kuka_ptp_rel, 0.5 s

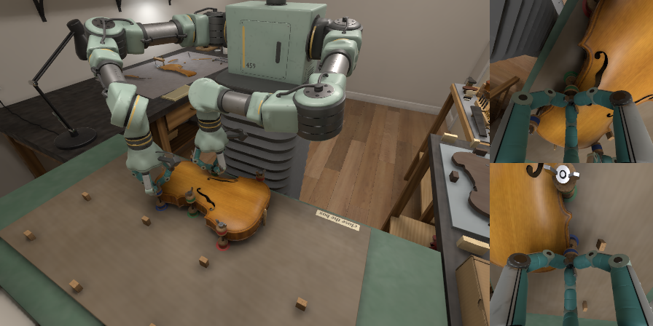R joints 95 24 -113 89 -108 81 -120, 537 -125 914, 0 1 -100, 94 -34 0, 9, tips 0 -15 130, 10 6 132, -10 4 131. L joints 82 11 -97 110 -132 102 132, 389 -23 915, 0 0 -100, 44 90 0, 9, tips 0 13 132, 10 -8 131, -9 -6 131. Torso joints 412. Base. Camera 849 332 1392, -69 -37 -62, -47 88 0

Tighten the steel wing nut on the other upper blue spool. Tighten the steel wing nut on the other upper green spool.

R: PTP_REL {A1 -3.20, A2 1.20, A3 6.08, A4 0.52, A5 -5.98, A6 5.96, A7 60.53}
R: GRIP(0.0)
R: SET_thumb({thumb_x 0.0, thumb_y 6.0, thumb_z -3.8})
R: SET_index({index_x -7.3, index_y -4.0, index_z -7.6})
R: SET_middle({middle_x 7.3, middle_y -3.6, middle_z -7.3})
L: PTP_REL {A1 7.75, A2 -1.71, A3 -8.50, A4 -0.32, A5 10.08, A6 -12.04, A7 -56.88}
L: GRIP(0.0)
L: SET_thumb({thumb_x 0.0, thumb_y -4.8, thumb_z -4.3})
L: SET_index({index_x -3.7, index_y 3.2, index_z -3.8})
L: SET_middle({middle_x 6.2, middle_y 2.8, middle_z -5.9})
SET_torso({t1 -3.2})
